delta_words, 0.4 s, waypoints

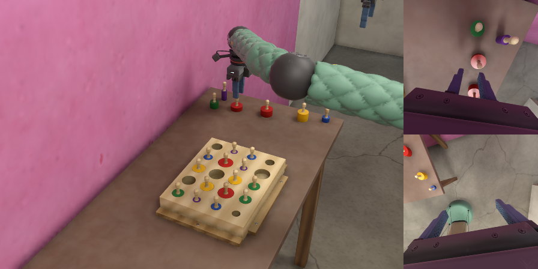R 587 626 1621, 0 100 0, 47 0 88, 110. L 124 855 1499, 0 100 -1, 47 0 88, 34. Camera 942, -1 57 82, 100 1 0

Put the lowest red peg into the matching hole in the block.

R up 1 near 1 tipaway 0 L left 2 down 16 away 25 tipaway 0
